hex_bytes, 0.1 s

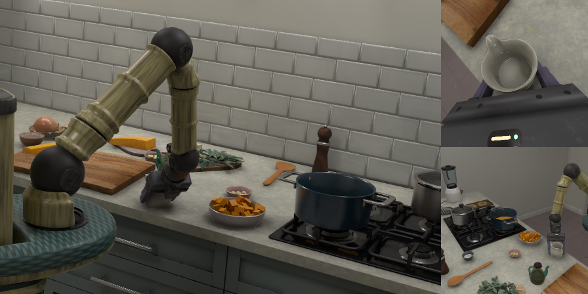R -117 674 1955, -31 71 63, 90 0 44, 77. Camera 1595, 2 25 97, 100 -9 0

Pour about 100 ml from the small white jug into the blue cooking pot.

800800800800800800643
